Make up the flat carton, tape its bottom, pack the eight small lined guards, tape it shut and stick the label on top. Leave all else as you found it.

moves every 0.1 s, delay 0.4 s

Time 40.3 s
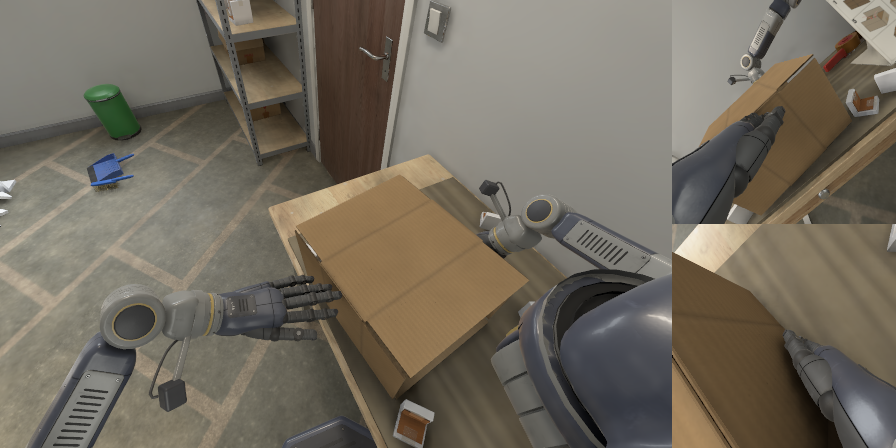C550 R555646334420546461517579559025t555604574i526641601m504646610r483638605l460623585e617578265 L479631294529595510409530471031t555397575i526359600m503342596r482355597l460377585e406624223 E480550

Ri500499500m501499501r498506494 Lm502512512
Rt499501500i500503496m501499501 Li500501500m502512513
Rm501500500r497507491 Li501498497m502513513
Rt500501500m501501499 Li501497496m502513513
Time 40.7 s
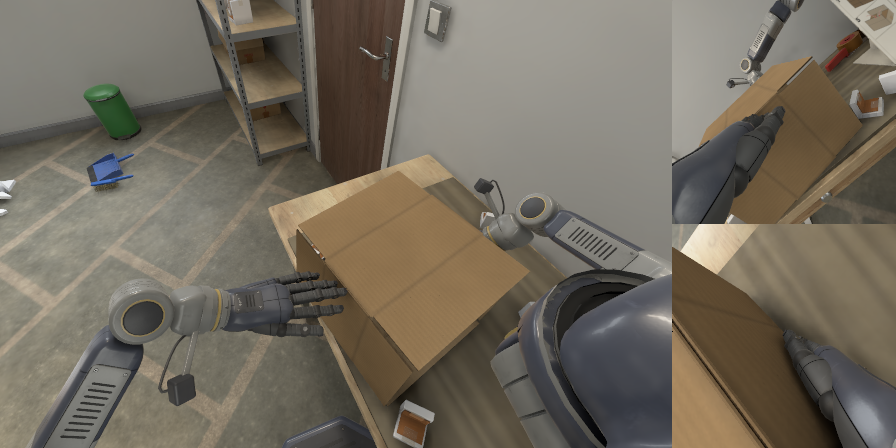C550 R552645334418540459512582556024t555604574i526641601m504644612r484640603l460623585e616580268 L480630295529595510409530471030t555397575i526359601m502344598r482355597l460377585e406623226 E480550

Rt501500500m501501499 Lm502514514
R504500502498500504500t502499500m502502498r497507492 L506506503
R511498507494500510500t502499500m502502498r497507492 L518509511m502514514
R517498510491499515500i500499500m501505494r497507492e493511515 L527512517
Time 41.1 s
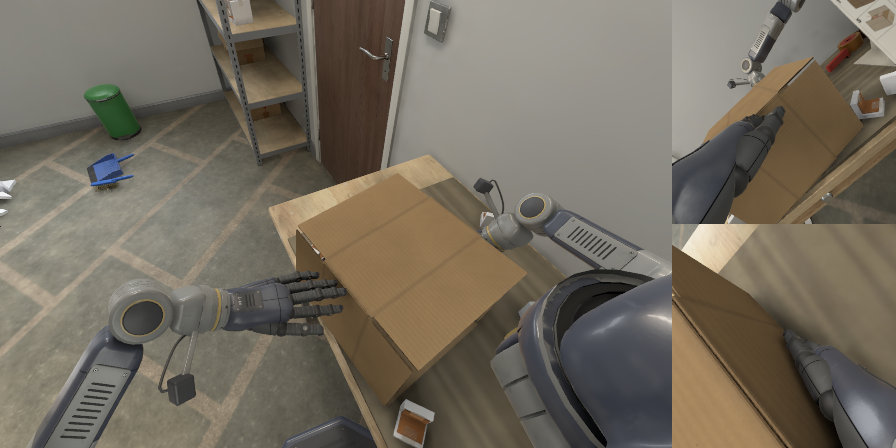C550 R552644334418539459511582556024t555604574i526640601m504646610r484641601l460623585e616581268 L480630295529595510409531471029t555397575i526361602m503345599r482355597l460377585e406623226 E480550

R519499511490499516500t499500500i501503496m499505495 L529515518i500497496m503515515
R519499512490500516500t498500500r496509488 L528519517
R519500511490500516500m498503497r495508489 L527521515m504516516
R519501510491500515500t499501500m498503496r495508488 L526524514m504517517
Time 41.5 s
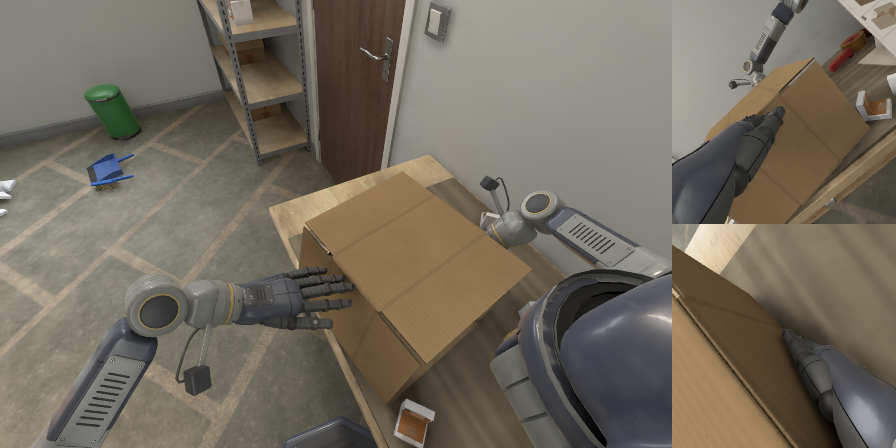C550 R555643336415529457503586550026t557604574i526641601m506649607r484643600l460623585e615582270 L486631299530595510410531470029t555397575i527360601m503345599r482355597l460377585e407623230 E480550

R518502510492500513500r495508488 L524527513
R515502508493500511500t499501500i500499500m498502497 L520524512m503514512
R510502506494500508500t500500501i500503496m499503496r495507491 L515519509m500508507
R505501503496500504500t501499500m499503496r495507491 L510517505m499509508
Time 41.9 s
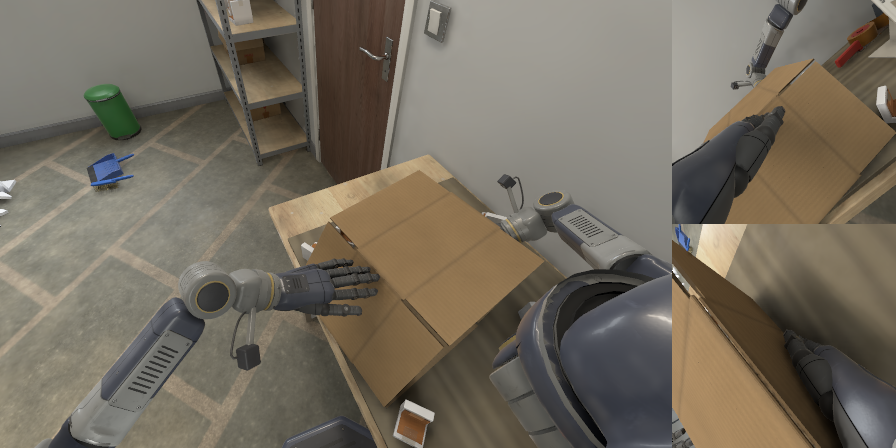C550 R562641341411500454481591537027t555604574i527641600m505651605r484642601l460623585e610588279 L497638306529595509410531470029t555397575i526360601m503346601r482355597l460377585e410623240 E480550

Rt500499500m499503496r495508491 L506513501m498511510
Rt502499500r496508491 Lm495512511
R498501498t501500500i500499500m499503497r496507491 Lm494511510
Ri500503497r496508489 Lm496511510
